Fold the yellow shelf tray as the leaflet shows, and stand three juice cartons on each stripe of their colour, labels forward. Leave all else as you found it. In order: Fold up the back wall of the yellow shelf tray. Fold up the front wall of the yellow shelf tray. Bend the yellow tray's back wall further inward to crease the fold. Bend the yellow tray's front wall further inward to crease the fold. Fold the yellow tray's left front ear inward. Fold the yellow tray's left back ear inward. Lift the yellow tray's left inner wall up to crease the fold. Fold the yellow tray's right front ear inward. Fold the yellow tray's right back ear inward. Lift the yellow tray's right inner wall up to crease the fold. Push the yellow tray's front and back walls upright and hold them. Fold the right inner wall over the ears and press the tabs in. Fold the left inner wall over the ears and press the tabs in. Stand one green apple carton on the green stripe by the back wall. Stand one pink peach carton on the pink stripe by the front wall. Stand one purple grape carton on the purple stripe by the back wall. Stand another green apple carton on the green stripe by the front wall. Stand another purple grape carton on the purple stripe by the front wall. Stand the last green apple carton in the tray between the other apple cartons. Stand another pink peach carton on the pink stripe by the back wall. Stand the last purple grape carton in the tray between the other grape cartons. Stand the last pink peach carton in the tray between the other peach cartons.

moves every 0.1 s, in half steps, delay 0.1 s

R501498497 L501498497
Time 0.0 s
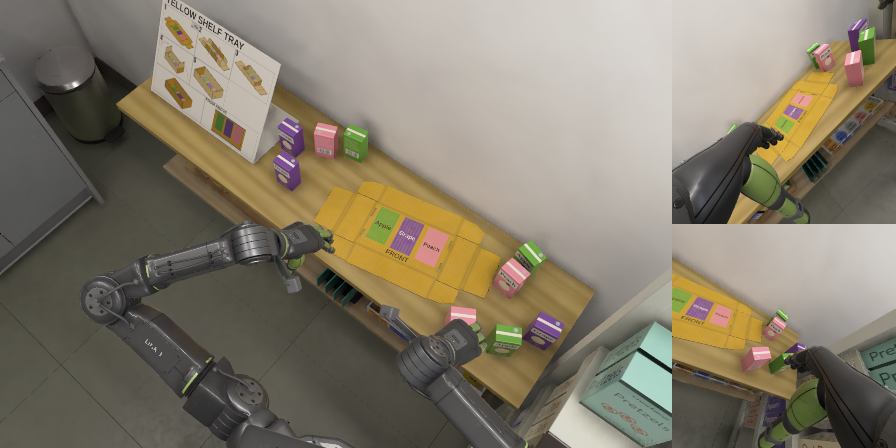C562 R549776329501600500579500562096t515488623i521606624m504606625r487607622l472604602e576741254 L482783378500600500421500439096t515512623i521394624m504394625r487393622l472396602e390754349

R501496497 L501494497
R501488497e499490503 L502486499e500490500
R502478499e499478503 L502476499e500478500
R502468499e499466503 L502468499e499466498
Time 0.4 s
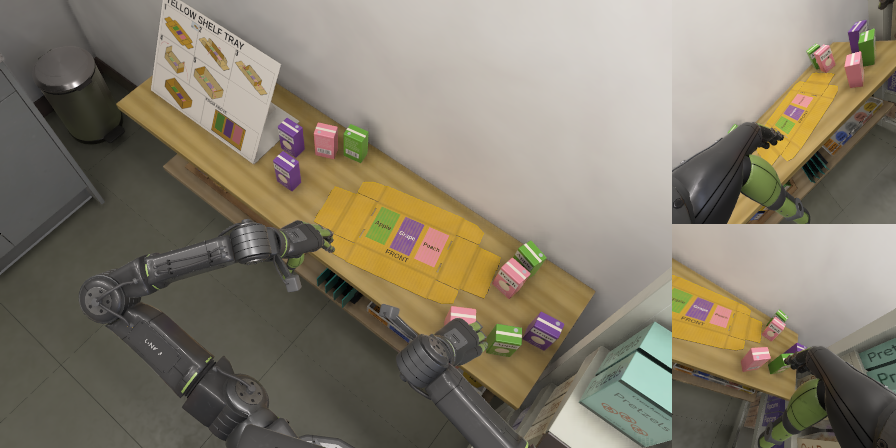C562 R549774329501600500579500562096t515488623i521606624m504606625r487607622l472604602e576741254 L481781378500600499421500439096t515512623i521394624m504394625r487393622l472396602e390754349

R501460497e498460501 L501460497e499460498
R501450497e496456502 L501450497e501460502
R501448497e496456502 L501448497e502460504
R499452498e496456502 L502450499e501458502
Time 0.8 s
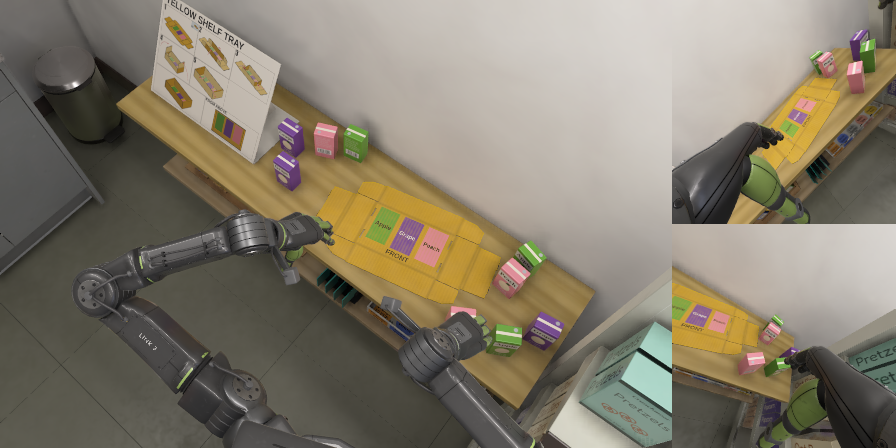C562 R550764329501600500579500562096t515488623i521606624m504606625r487607622l472604602e576732254 L482771378500600500421500439096t515512623i521394624m504394625r487393622l472396602e390745349

R501456497e498458501 L502454499e500458500
R502458499e498458501 L501458497e500460500
R502460499e499460503 L501460497e499460498
R501460497e499460503 L501460497e499460498
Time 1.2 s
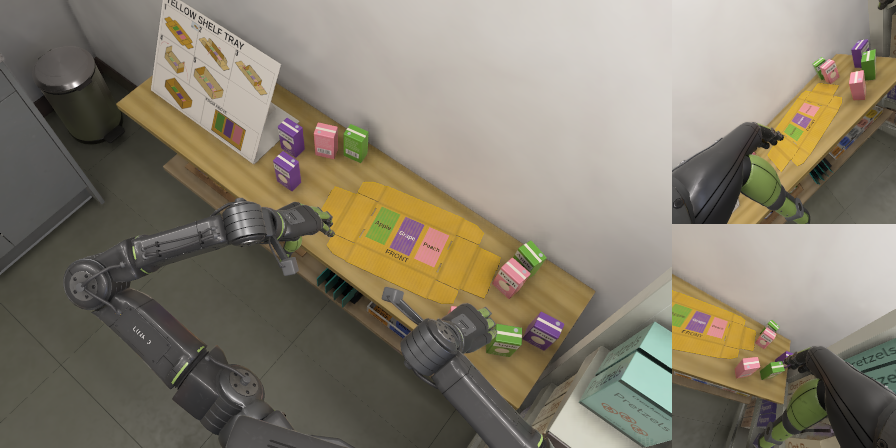C562 R549755329501600500579500562096t515488623i521606624m504606625r487607622l472604602e576723254 L482762378500600499421500439096t515512623i521394624m504394625r487393622l472396602e391736350

R501458497e499460503 L501456497e500460500
R501458497e499460503 L501458497e500460500
R501458497e499458503 L501458497e500460500
R499458498e498458501 L501456497e499458498
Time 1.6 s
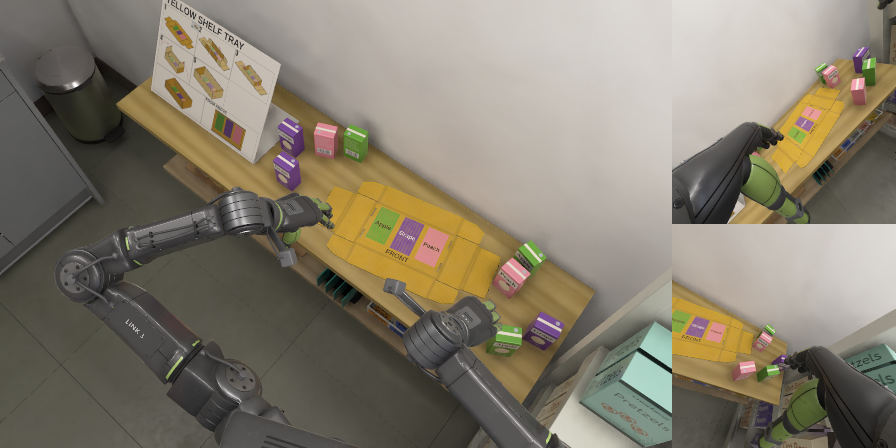C562 R550746329501600499579500562096t515488623i521606624m504606625r487607622l472604602e576714254 L482753378500600499421499439096t515512623i521394624m504394625r487393622l472396602e391727350

R501460497e498460501 L501458497e499462498
R500460496e499462503 L499460498e500464500
R500456496e499460503 L499458498e500462500
R499458498e499460503 L501458497e500460500
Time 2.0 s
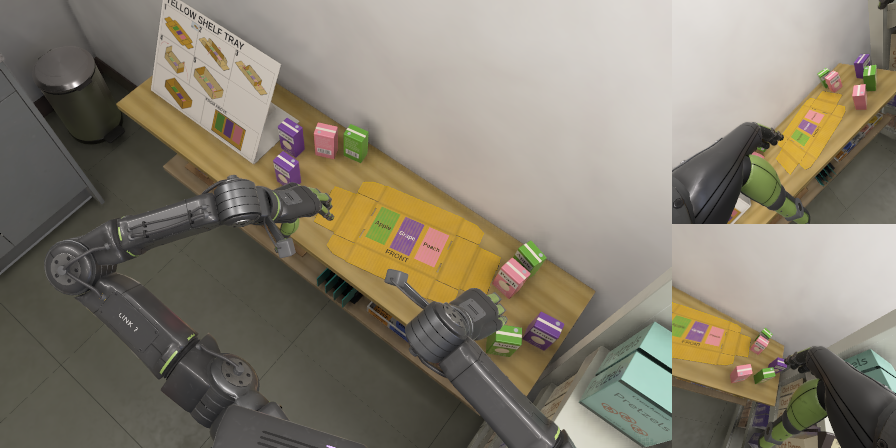C562 R550737329501600499579500562096t515488623i521606624m504606625r487607622l472604602e576705254 L481744378500600499421500439096t515512623i521394624m504394625r487393622l472396602e391718350

R499458498e499458503 L501456497e500458500
R501458497e498456501 L501456497e500458500
R500458496e498458501 L501456497e499458498
R500462496e501462502 L500462496e499460498
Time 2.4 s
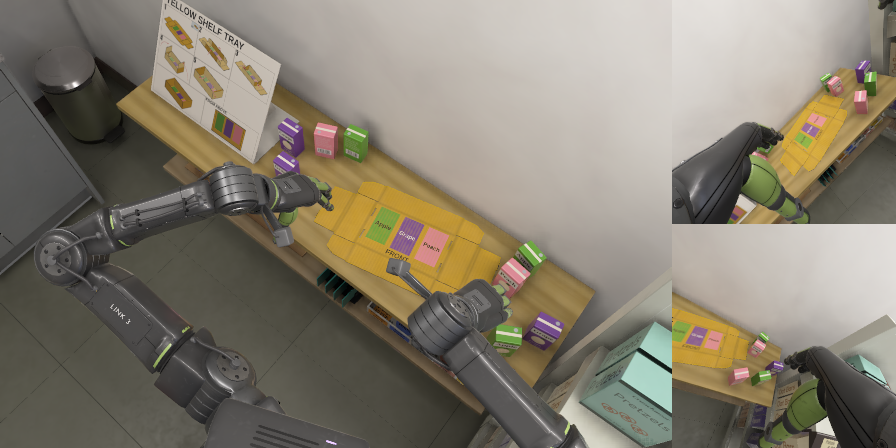C562 R550728329500600499579500562096t515488623i521606624m504606625r487607622l472604602e576696254 L482735378500600499421499439096t515512623i521394624m504394625r487393622l472396602e391709350

R500472496e502468504 L500472496e496464497
R501484497e501480502 L501482497e496478497
hold
R498496496
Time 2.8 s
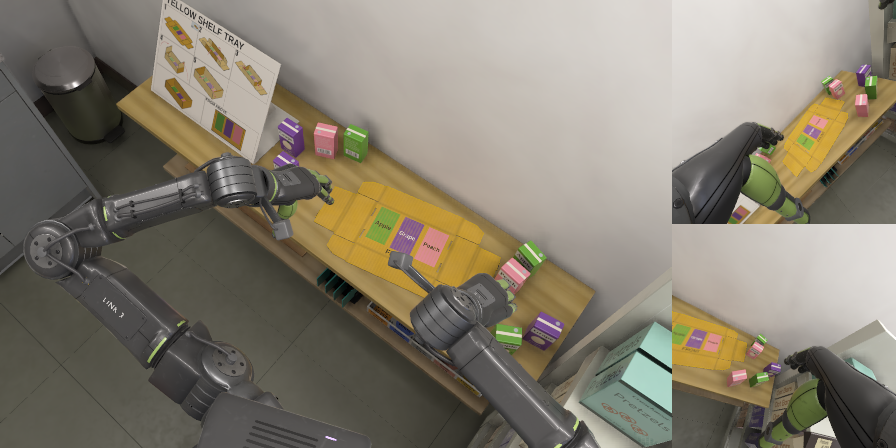C562 R550723329500600500579500562096t515488623i521606624m504606625r487607622l472604602e576689254 L482730378500600499421500439096t515512623i521394624m504394625r487393622l472396602e390701349

hold
hold
hold
L500496496 B501501501
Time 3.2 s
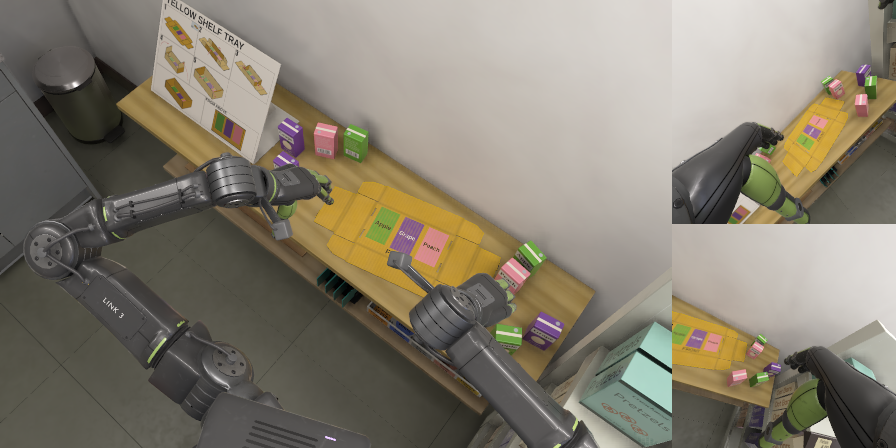C562 R550723329501600499579500562096t515488623i521606624m504606625r487607622l472604602e576689254 L482730378500600499421500439096t515512623i521394624m504394625r487393622l472396602e390702349

B503507506
B507516515
B512527524
B516536531
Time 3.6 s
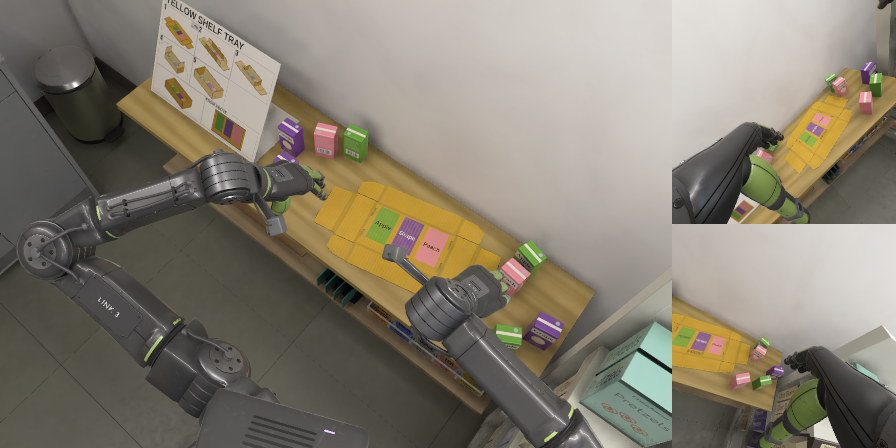C562 R547723335500600500577500564096t515488623i521606624m504606625r487607622l472604602e575689260 L477729381500600500422500437096t515512623i521394624m504394625r487393622l472396602e387702351

B518543537
B520548542
B521552546
B522553547
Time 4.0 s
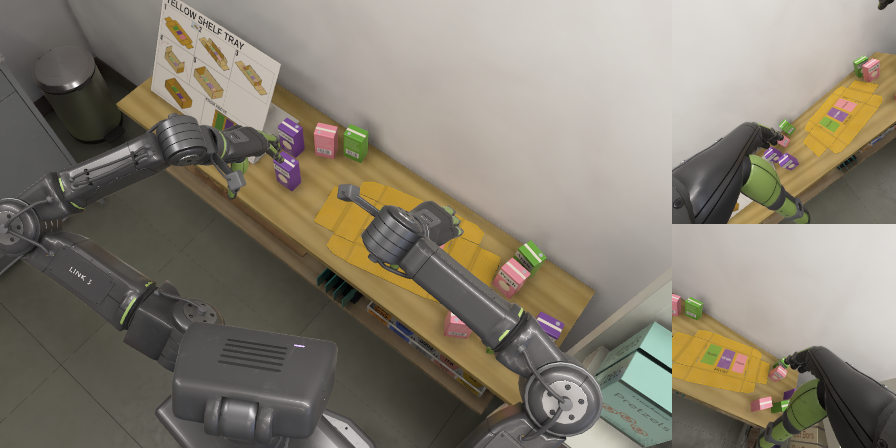C562 R530723365500600500569500573096t515488623i521606624m504606625r487607622l472604602e568689289 L455730403500600499431499428096t515512623i521394624m504394625r487393622l472396602e372702359

B521551545
B519548543
B517542538
B515536532
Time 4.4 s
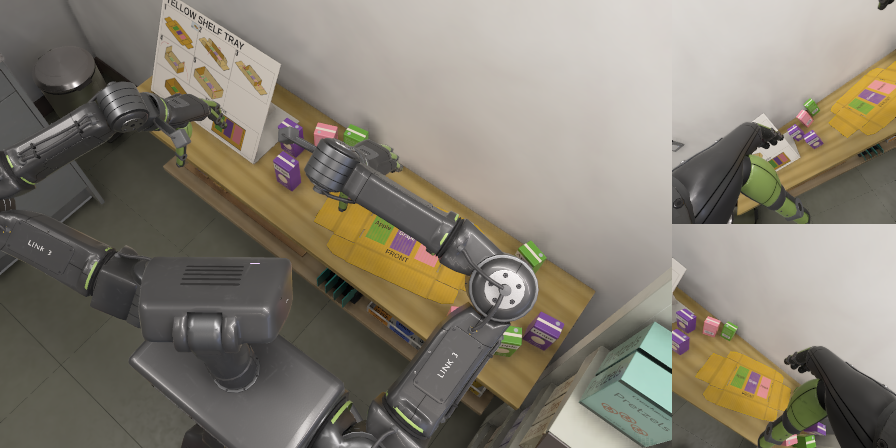C562 R506723394501600499558500581096t515488623i521606624m504606625r487607622l472604602e555689325 L428730422500600499441499419096t515512623i521394624m504394625r487393622l472396602e350702367

B512527524
B508517515
B504507507
hold
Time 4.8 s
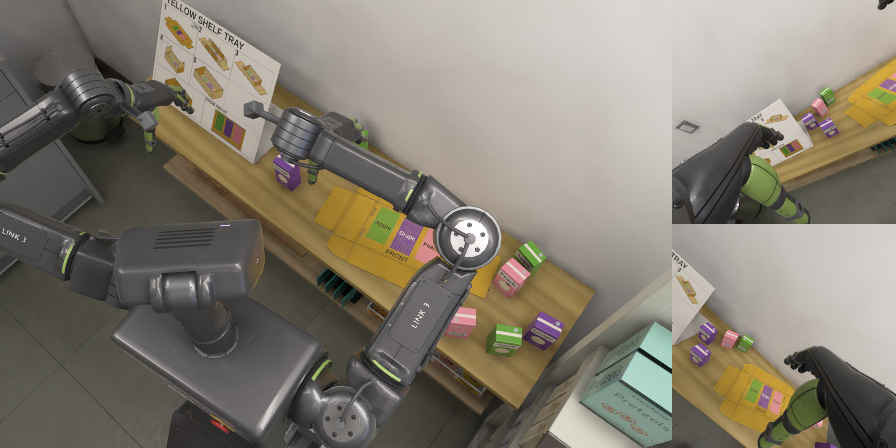C562 R494723407501600499553500585096t515488623i521606624m504606625r487607622l472604602e546689344 L413730430500600499446500416096t515512623i521394624m504394625r487393622l472396602e338701370

hold
hold
hold
hold
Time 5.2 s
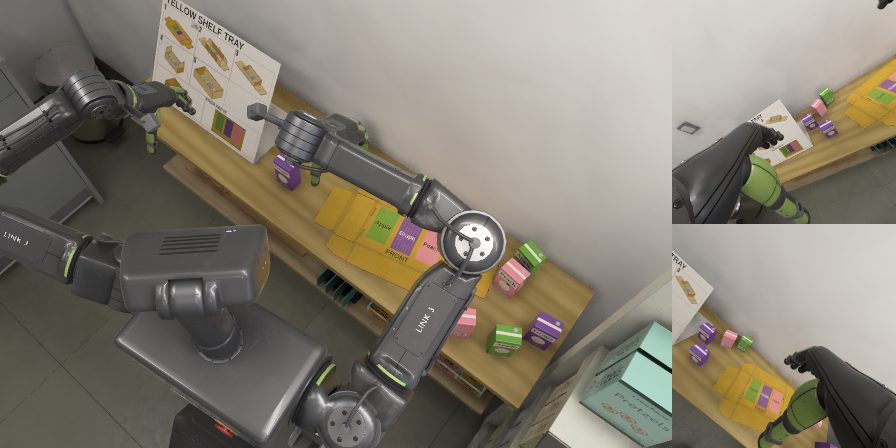C562 R496723406500600500553500585096t515488623i521606624m504606625r487607622l472604602e546689345 L415730428500600500446500416096t515512623i521394624m504394625r487393622l472396602e338701370

hold
hold
hold
hold
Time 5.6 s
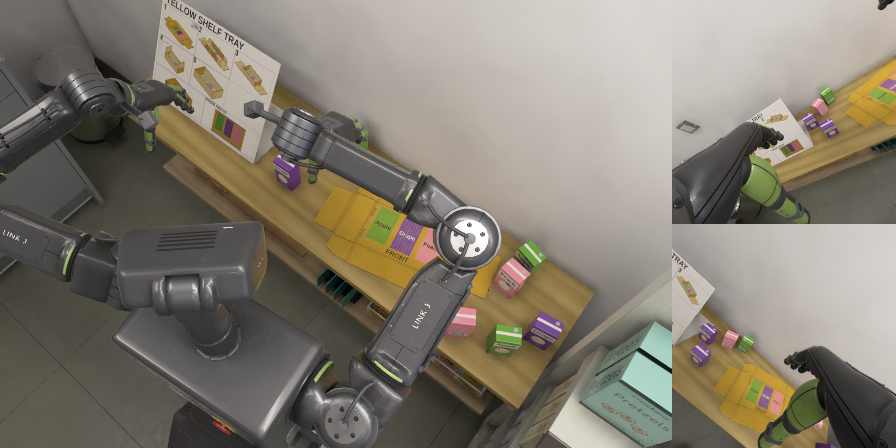C562 R495723407501600500553500585096t515488623i521606624m504606625r487607622l472604602e546689345 L414730429500600499446500416096t515512623i521394624m504394625r487393622l472396602e338702370

hold
R497500499501500502500
R493502499501500506500
R488506497499502512500e501502502
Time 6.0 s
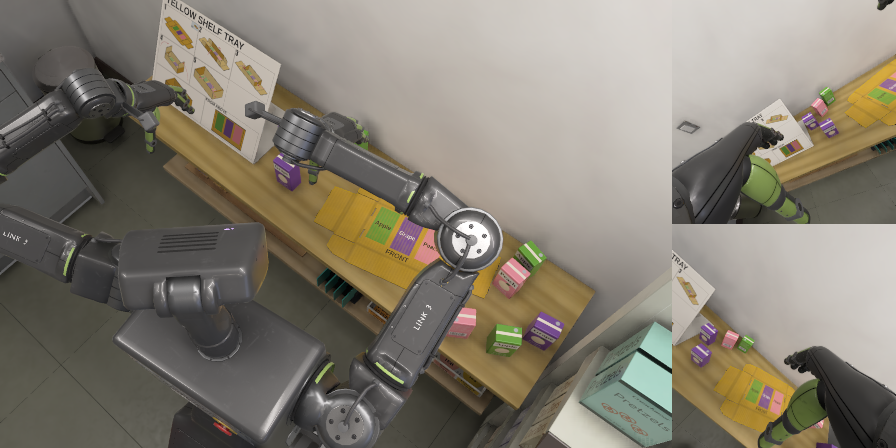C562 R494723407499600500553500585096t515488623i521606624m504606625r487607622l472604602e546689345 L414730429500600499446500416096t515512623i521394624m504394625r487393622l472396602e338702370

R480510496499502521500e504502498
R473512495498504528500e506506499
R463516493495506536500e509512500
R454514493494508543500e511514499
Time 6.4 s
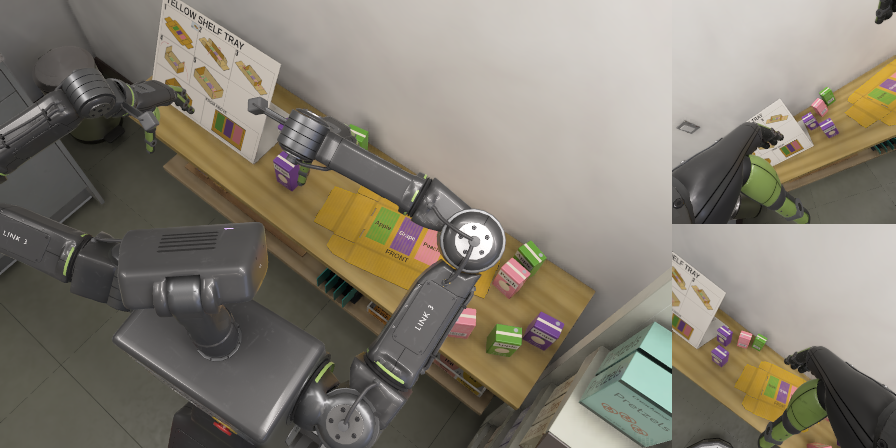C562 R488726406482598498554511584096t515488623i521606624m504606625r487607622l472604602e547690345 L414730429500600499446500416096t515512623i521394624m504394625r487393622l472396602e338702370

R449512491491510551500e514516497
R443506488489514559500e516516497
R438500488485518565500e518518496
R438490486481522570500e518520496
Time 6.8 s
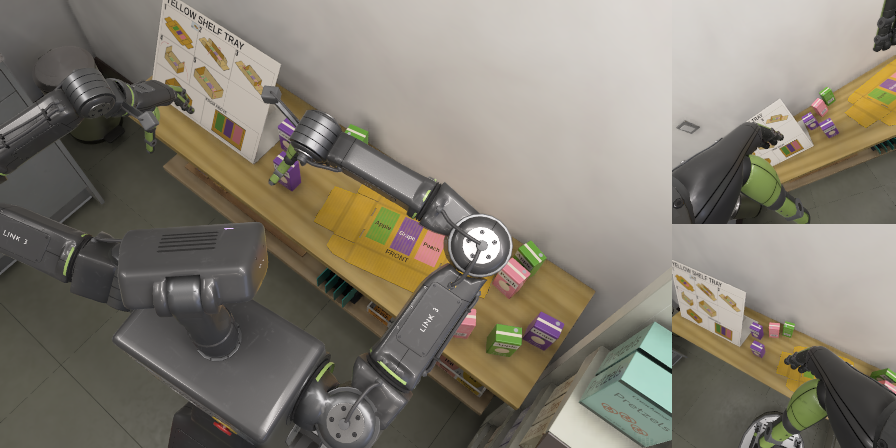C562 R475728405444583495551539577096t515488623i521606624m504606625r487607622l472604602e550693344 L414730429500600499446500416096t515512623i521394624m504394625r487393622l472396602e338702370

R438476488475528577500e521528497
R442464490469532582500e522528494
R452452497462536586500e521524492
R462440505453540590500e522528491
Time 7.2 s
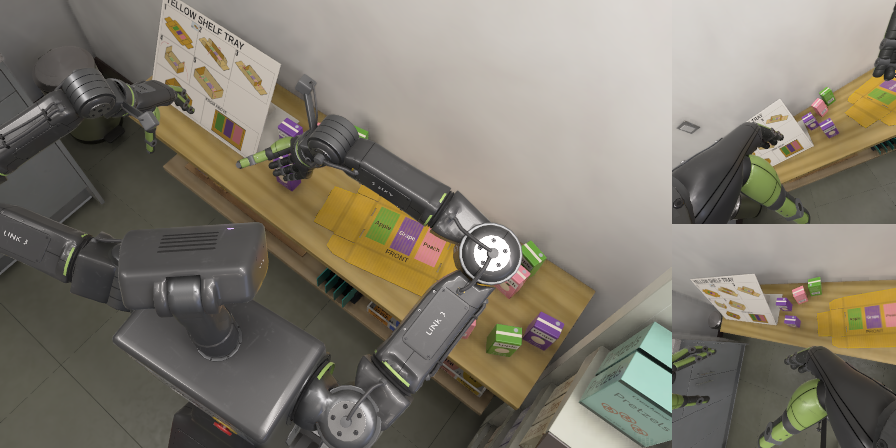C562 R460721404407537500531578555096t515488623i521606624m504606625r487607622l472604602e555698343 L414730429500600499446500416096t515512623i521394624m504394625r487393622l472396602e338702370

R480430514447544593500e522532491
R499428525440546596500e522534491
R521428539435546599500e523534489
R544436550431546600500e522534487
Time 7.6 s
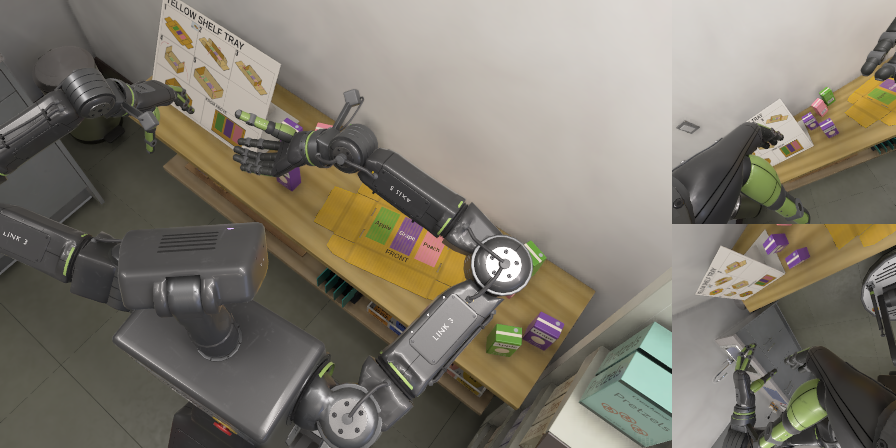C562 R456704410409474531477596513096t515488623i521606624m504606625r487607622l472604602e560705341 L414730429500600499446500416096t515512623i521394624m504394625r487393622l472396602e338702370

R567450559427546602500e523536484
R587466564423544602500
R604488567422544605500
R617512566424546604500
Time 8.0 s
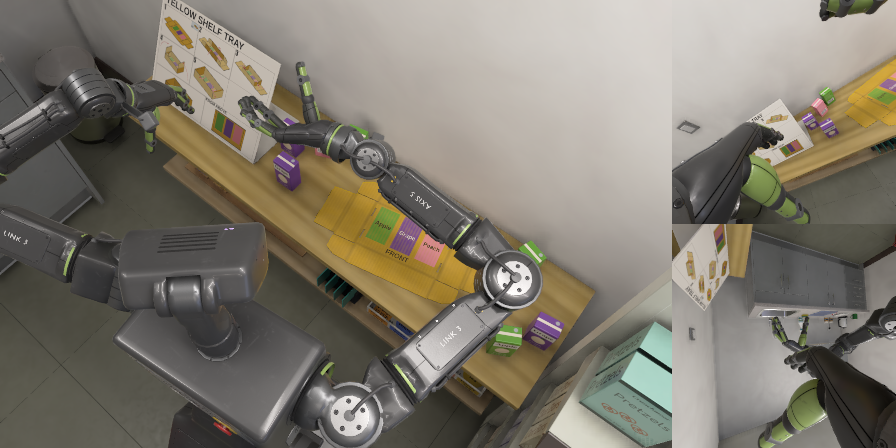C562 R474693426461453580414550488096t515488623i521606624m504606625r487607622l472604602e565712337 L414730429500600499446500416096t515512623i521394624m504394625r487393622l472396602e338702370

R626538558426546603500
R630562548429546601500e517532480
R628584533431550600500e518532478
R624600517436552598500e515528480
